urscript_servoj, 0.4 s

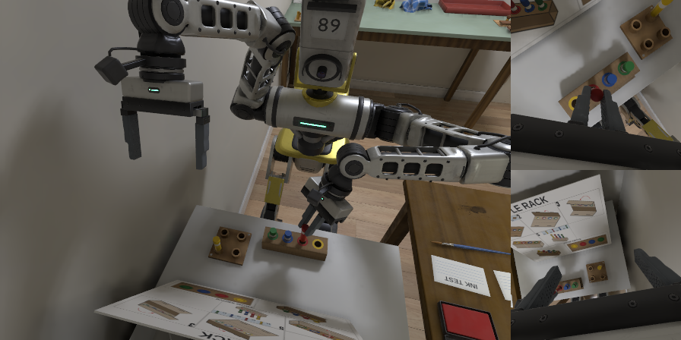R joints 159 -23 140 66 -135 -86 -24, 501 -210 384, 43 5 -90, 4 -100 -3, 110. L joints 115 37 -99 123 -87 65 -137, 392 37 102, 30 -30 -91, -70 -71 0, 17. Torso joints 234. Base. Camera 769 26 689, -66 -21 -72, -28 96 -2
servoj([2.7833, -0.3949, 2.4412, 1.1523, -2.3631, -1.5029, -0.4242]) # right
rq_move(0) # right
servoj([2.0123, 0.6373, -1.7320, 2.1415, -1.5118, 1.1393, -2.3845]) # left
rq_move(216) # left
set_torso([0.234])
set_base([0.000, 0.000, 0.0000])

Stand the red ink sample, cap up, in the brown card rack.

servoj([2.0052, 0.6363, -1.7374, 2.1407, -1.5222, 1.1340, -2.3829]) # left
rq_move(225) # left
set_base([0.000, 0.000, 0.0001])
